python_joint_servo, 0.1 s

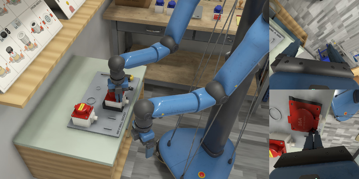R joints -10 17 85 0 -102 -59, 535 -134 102, 0 0 -100, -93 36 0, 8. L joints -5 22 81 0 -104 5, 568 172 123, 0 0 -100, 0 100 0, 94. Torso joints 845. Base. Camera 868 694 1025, -33 -64 -69, -89 46 -1
right.servo_j([-0.176, 0.302, 1.484, 0.003, -1.785, -1.024])
right.gripper.move(0.008)
left.servo_j([-0.090, 0.391, 1.418, -0.003, -1.808, 0.089])
left.gripper.move(0.094)
torso.move(0.845)
base.move(0.000, 0.000, 0.000)

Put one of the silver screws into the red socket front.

right.servo_j([-0.175, 0.302, 1.476, 0.003, -1.777, -1.024])
right.gripper.move(0.000)
